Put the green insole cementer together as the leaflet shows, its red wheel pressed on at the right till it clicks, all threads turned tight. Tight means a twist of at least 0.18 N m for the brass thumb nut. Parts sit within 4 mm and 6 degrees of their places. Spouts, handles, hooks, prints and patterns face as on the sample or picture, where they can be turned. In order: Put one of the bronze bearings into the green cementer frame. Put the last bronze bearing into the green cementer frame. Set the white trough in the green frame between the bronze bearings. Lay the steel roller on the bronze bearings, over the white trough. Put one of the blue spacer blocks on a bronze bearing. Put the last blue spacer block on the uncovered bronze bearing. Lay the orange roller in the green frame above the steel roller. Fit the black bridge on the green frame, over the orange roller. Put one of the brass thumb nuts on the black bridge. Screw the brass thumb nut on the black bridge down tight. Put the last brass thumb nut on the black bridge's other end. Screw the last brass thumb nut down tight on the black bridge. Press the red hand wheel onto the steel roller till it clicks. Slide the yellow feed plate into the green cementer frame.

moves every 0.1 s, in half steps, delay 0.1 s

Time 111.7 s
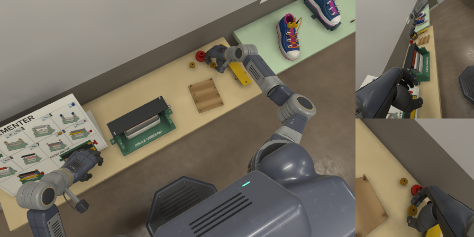C571 R548760406500600500430500571031t515524624i524570625m506570625r490540566l479539560e602692321 L434715279500600500449500414034t515478625i521429626m504429626r488428622l473426609e422707195

Rt500504500i500495500m500495500
Ri500495500m500495500
Rt500504500i500495500m500495500
Rt500501500i500499500m501500500
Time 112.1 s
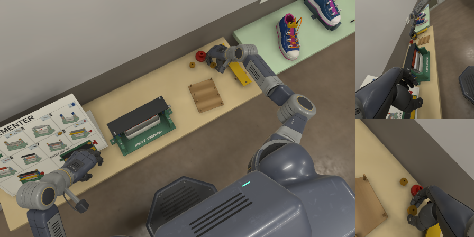C571 R548760406500600500430500571023t515526625i524564626m506564626r490540566l479539560e602692321 L434715279500600500449500414034t515478625i521429626m504429626r488428622l473426609e422707195

Rt500506499i500498499m500499499r500500499l500500499
Rt501510497i499496498m500497498r500500497l500500497
Rl501500497
Rt501509498i499494499m500495499r500500497
